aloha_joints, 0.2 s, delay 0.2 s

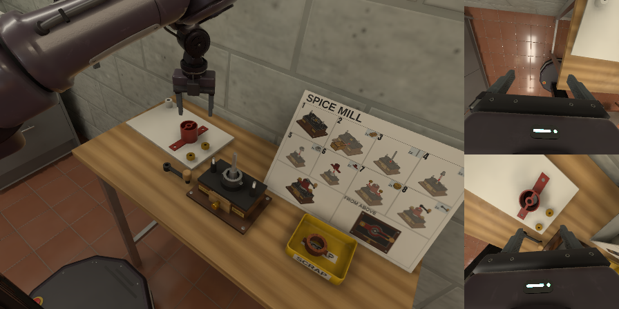R joints 112 24 -125 90 -64 20 -63, 531 -140 161, 0 0 -100, 61 -80 0, 75. L joints 124 53 -125 110 -77 16 142, 457 272 213, 0 0 -100, 0 -100 0, 110. Torso joints 814. Base. Camera 41 -598 625, 61 39 -69, 59 -80 7
[2.164, 0.931, -2.182, 1.920, -1.343, 0.278, 2.487, 1.00, 1.962, 0.416, -2.188, 1.564, -1.125, 0.357, -1.104, 0.68, 0.814, 0.000, 0.000, 0.000]

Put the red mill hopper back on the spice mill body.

[2.164, 0.930, -2.181, 1.923, -1.342, 0.278, 2.490, 1.00, 1.802, 0.221, -2.224, 1.355, -1.015, 0.339, -1.812, 0.68, 0.814, 0.000, 0.000, 0.000]
